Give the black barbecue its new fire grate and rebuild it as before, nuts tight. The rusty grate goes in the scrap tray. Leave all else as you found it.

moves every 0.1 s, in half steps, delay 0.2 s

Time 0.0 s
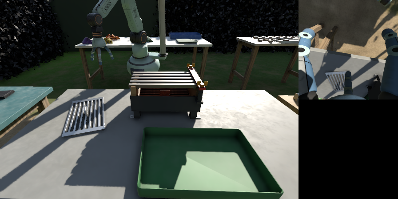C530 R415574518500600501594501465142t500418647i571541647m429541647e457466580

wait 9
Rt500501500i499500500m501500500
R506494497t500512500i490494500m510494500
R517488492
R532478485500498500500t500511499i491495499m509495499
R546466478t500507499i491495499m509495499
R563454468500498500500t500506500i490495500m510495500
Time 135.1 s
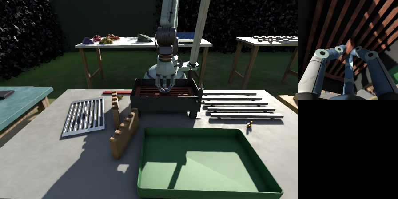C530 R518585422500600501495501400002t500488647i505506646m495506645e532462482

R500438500
R498454500
R498466500
R500478500
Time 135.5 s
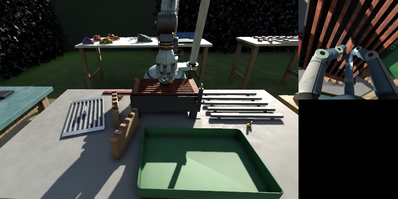C530 R518573422500600500495500400002t500488647i505506646m495506645e533459491

hold
hold
hold
R500484502
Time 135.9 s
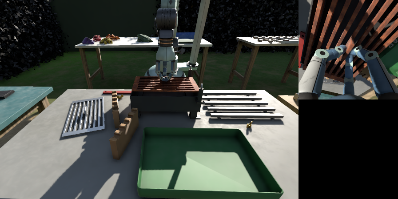C530 R518571422500600501495500400002t500488647i505505646m495506645e534459492

R500476502
R500464498
R503454494
R505442488
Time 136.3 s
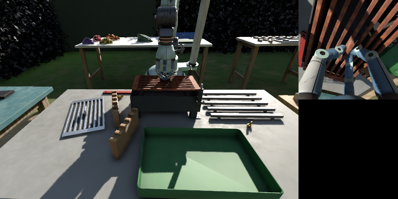C530 R518568422500600501495501400002t500488647i505505646m495506645e534459493

R506430480
R509426465
R513430451
R516438435
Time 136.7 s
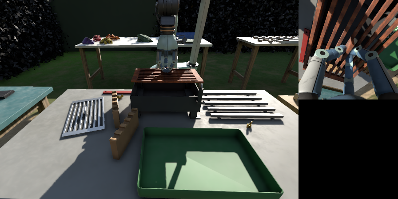C530 R519557418500600500495500400002t500488647i505505646m495506645e534458496

R519448423
R520460415
R523468410
R523480408
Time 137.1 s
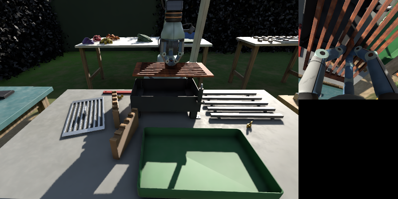C530 R523546403499600501495501400002t500488647i505505646m495506645e533460488

R523488408
R523496408
R525504408
R523514410
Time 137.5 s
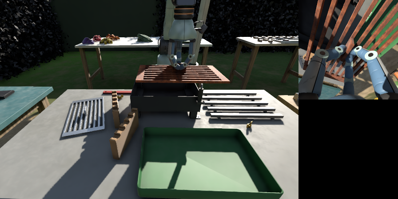C530 R527544382499600501495501400002t500488647i505505646m495506645e533467470

R522520412
R520526415498502500500
R520534419
R519542427
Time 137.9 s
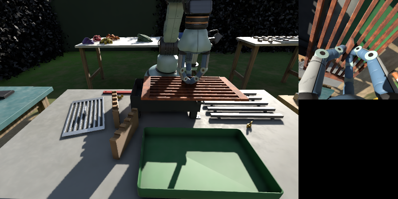C530 R532549364499600501495501400002t500488647i505505646m495506645e533480451

R516546437
R511550449
R510556461
R507560472
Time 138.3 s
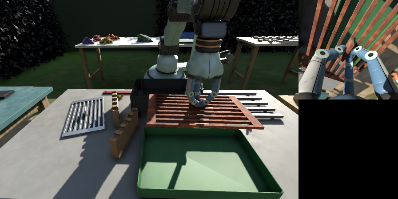C530 R536562347499600501494501400002t500488647i505505646m495506645e535498435

R504560482
R501558492
R500554500
R502544502
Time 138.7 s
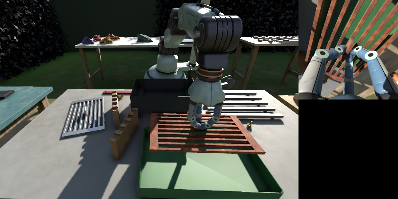C530 R537578341499600501494501400002t500488647i505505646m495506645e536511428

R502532502
R500516502
R498506502
hold
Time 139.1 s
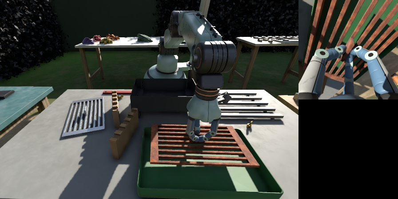C530 R538589341499600501494501400002t500488647i505505646m495506645e536513427

hold
hold
hold
hold
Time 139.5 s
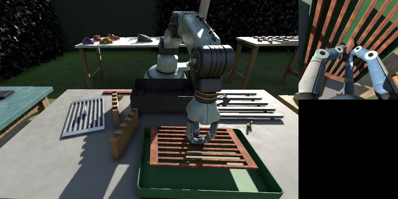C530 R537591341499600501494501400002t500488647i505505646m495506645e536513427

hold
R502488504
R502486504
hold
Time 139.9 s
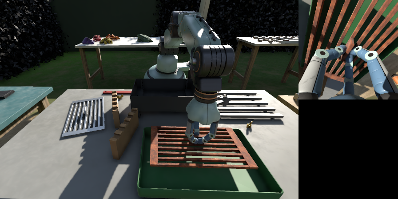C530 R537591341499600501494501400002t500488647i505505646m495506645e536513427

hold
hold
R500496502
R500502502
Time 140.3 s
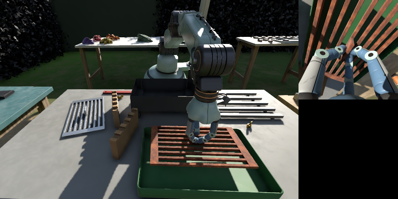C530 R538590341499600501494501400002t500488647i505505646m495506645e536513427

R500514502
R500524502
R500530504
R500530502
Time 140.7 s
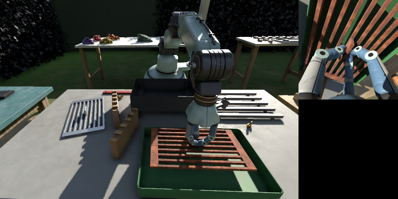C530 R538594341499600501494501400002t500488647i505505646m495506645e536514427

R500522502
R500516502
R500508502
R500502502
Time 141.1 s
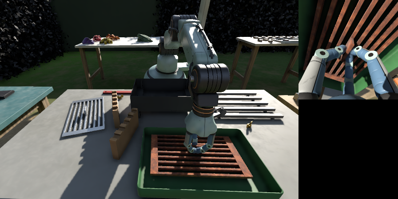C530 R538603341499600501494501400002t500488647i505505646m495506645e536517425

hold
hold
R500500502t500522487i477485481m522485482
Rt500508496i491494495m508495495
R500498502t500499500i501500500m499500500
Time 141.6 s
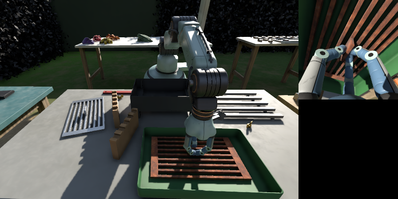C530 R538605341500600501494501400002t500488647i505505646m495506645e536518425

Rt500497500i503501500m497501500
Rt500496499i504502499m496502499
Rt500489499i512505500m489505501
Rt500490499i512505500m488505501
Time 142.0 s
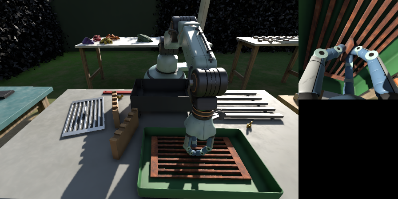C530 R538605341500600500494500400007t500485648i507507647m493507646e536518425

Rt500495500i510504501
Rm495501501
Rt500502500
R500498500i501500500
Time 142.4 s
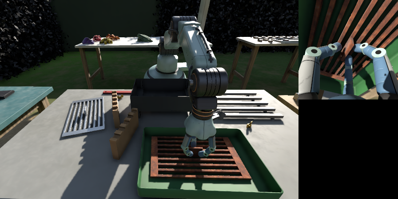C530 R538605341500600501494500400029t500475647i518511646m482511646e536518425

R500490500
R500478500
R498460502
R494444503500502500500
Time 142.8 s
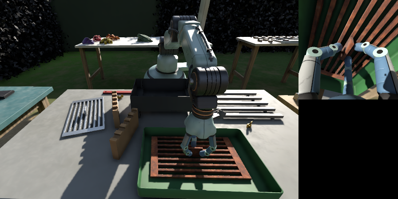C530 R538603342500600501494501400030t500477647i520512646m480511647e536517425

R475438514500508500500
R451438526500514500500
R432448540500520500500
R417460547500526500500
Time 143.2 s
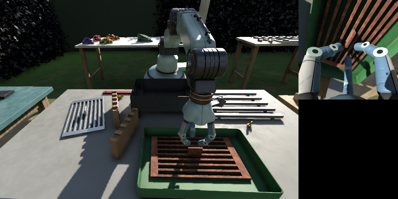C530 R534591343499600500490500400030t500477647i520512646m480511647e535511428

R407470552502528500500
R402476555502528500500
R398482557500530500500
R396486559500532500500
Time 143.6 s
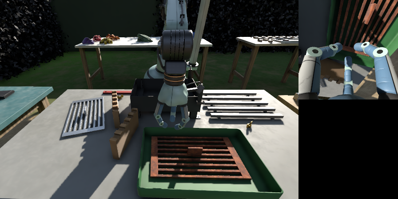C530 R515583354500600500471500404030t500477647i520512646m480511647e527497436

R396488559502532500500
R394492558502532502500
R394494560502532502500
R396496559502530500500
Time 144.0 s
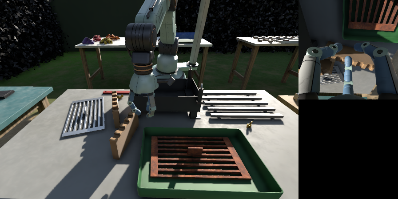C530 R492580367500600500449500414030t500477647i520512646m480511647e519488444

R394500558500532500500
R394504560500532502500
R396504561502532502500
R396506559502532500500
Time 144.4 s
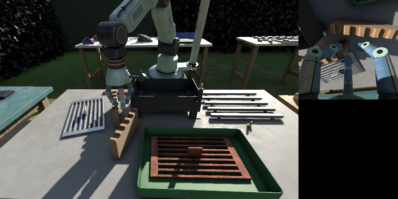C530 R472579379500600500432500427030t500477647i520512646m480511647e510484450

R394510558500530500500
R396514559500530502500
R400516555500530502500
R405522553502530502500
